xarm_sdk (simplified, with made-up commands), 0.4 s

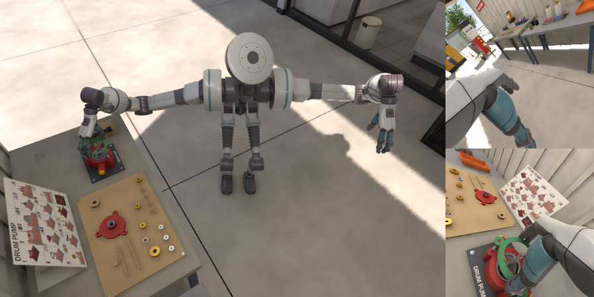R 404 -796 136, 2 -2 -100, 93 -37 2, 108, tips 22 -4 153, 34 124 155, 9 125 155. L 508 568 259, 0 0 -100, -100 0 0, 119, tips 21 14 152, 30 -130 154, 6 -130 154. Base. Camera 1401 -158 1230, -66 1 -75, 2 100 0
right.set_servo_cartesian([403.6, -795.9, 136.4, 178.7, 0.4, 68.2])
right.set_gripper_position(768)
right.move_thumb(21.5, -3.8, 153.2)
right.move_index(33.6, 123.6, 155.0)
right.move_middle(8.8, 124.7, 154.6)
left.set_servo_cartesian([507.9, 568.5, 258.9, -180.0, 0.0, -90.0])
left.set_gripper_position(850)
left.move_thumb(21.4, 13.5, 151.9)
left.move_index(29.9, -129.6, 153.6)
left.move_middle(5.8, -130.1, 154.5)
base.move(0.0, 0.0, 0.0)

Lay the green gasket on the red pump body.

right.set_servo_cartesian([403.2, -795.1, 126.6, 179.1, 0.7, 67.7])
right.set_gripper_position(662)
right.move_thumb(22.2, 9.7, 154.8)
right.move_index(33.1, 117.2, 155.9)
right.move_middle(8.6, 118.3, 155.1)
left.set_servo_cartesian([507.8, 568.5, 258.9, -180.0, 0.0, -90.0])
